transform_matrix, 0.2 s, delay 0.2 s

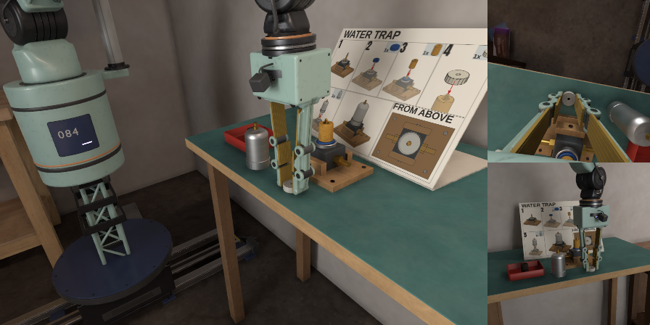R 817 335 27, 0 0 -100, -100 -5 0, 33. Camera 1244 -16 330, -78 45 -43, 53 84 -9
matrix: 0.053 -0.999 0.002 0.817 -0.999 -0.053 0.001 0.335 -0.001 -0.002 -1.000 0.027; gripper: 0.033

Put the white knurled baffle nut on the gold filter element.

matrix: 0.066 -0.998 0.002 0.817 -0.998 -0.066 0.001 0.335 -0.001 -0.002 -1.000 0.043; gripper: 0.023
